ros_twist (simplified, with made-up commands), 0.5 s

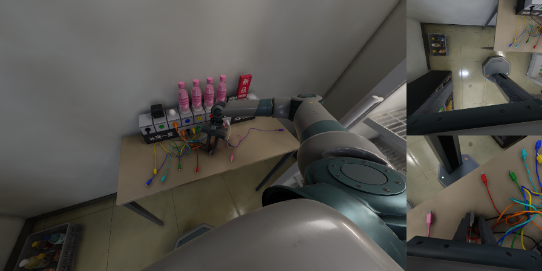R 501 -269 19, -20 26 -95, 80 61 0, 27. L 405 477 505, -12 -4 -99, 3 -100 3, 128. Base. Head -27 50. Camera 124 -34 684, 58 -29 -76, -45 -89 0

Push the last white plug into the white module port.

right_twist: {linear: {x: -0.017, y: 0.010, z: 0.001}, angular: {x: 0.00, y: 0.00, z: 0.00}}
right_gripper: {position: 0.000}
left_twist: {linear: {x: 0.000, y: 0.000, z: 0.000}, angular: {x: 0.00, y: 0.00, z: 0.00}}
left_gripper: {position: 0.128}
cmd_vel: {linear: {x: 0.000, y: 0.000}, angular: {z: 0.000}}
head: {pan: 0.00, tilt: 0.00}
